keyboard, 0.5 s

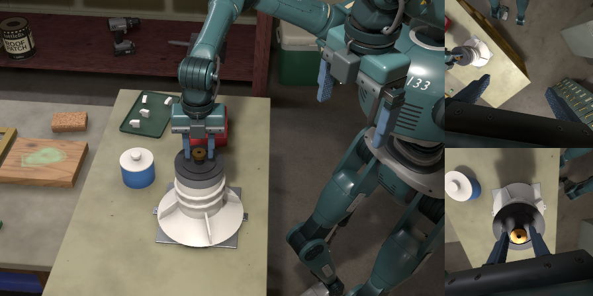R -41 785 826, 0 100 -1, 100 0 2, 40. L 193 470 576, 0 100 0, 52 0 -86, 110. Base. Camera 1002, 1 68 73, 100 -1 0

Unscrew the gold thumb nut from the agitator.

R> x40
